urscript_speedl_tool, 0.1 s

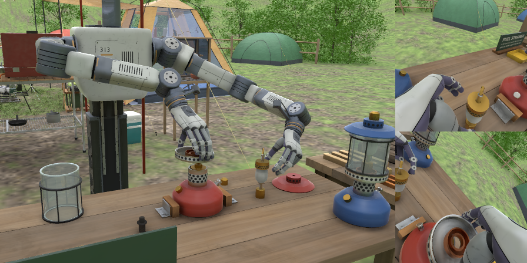R 0 344 1064, 2 100 -3, 70 -4 -72, 96, tips 15 -18 120, 22 108 123, 4 107 125, -13 102 121, -28 101 104. L 249 414 1152, -63 77 -15, -23 0 97, 73, tips 15 -3 125, 24 -91 125, 6 -91 126, -10 -40 66, -21 -39 59. Base. Camera 524, 1 26 97, 100 -2 0

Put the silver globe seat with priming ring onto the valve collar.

speedl(in_tool([0.008, 0.010, 0.045, 0.00, 0.00, 0.00]), a=5) # right
rq_move(0) # right
set_thumb([0.000, 0.000, 0.000]) # right
set_index([0.000, 0.000, 0.000]) # right
set_middle([0.000, 0.000, 0.000]) # right
set_ring([0.000, 0.000, 0.000]) # right
set_little([0.000, 0.000, 0.000]) # right
speedl(in_tool([-0.098, 0.006, 0.068, 0.01, 0.16, -0.03]), a=5) # left
rq_move(59) # left
set_thumb([0.000, 0.000, 0.000]) # left
set_index([0.000, 0.000, 0.000]) # left
set_middle([0.000, 0.000, 0.000]) # left
set_ring([0.000, 0.000, 0.000]) # left
set_little([0.000, 0.000, 0.000]) # left
set_base([0.000, 0.000, 0.00])
